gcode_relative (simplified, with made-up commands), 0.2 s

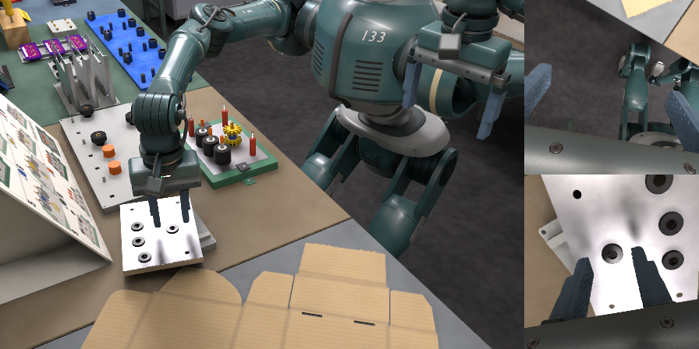R 594 3 62, 0 0 -100, 86 -50 0, 38. L 308 319 284, 0 0 -100, 0 -100 0, 110. Base. Camera 958 595 657, -57 -57 -60, -71 70 0

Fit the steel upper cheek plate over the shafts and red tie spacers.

T1 G91 G1 X0.2 Y-0.1 Z-11.9
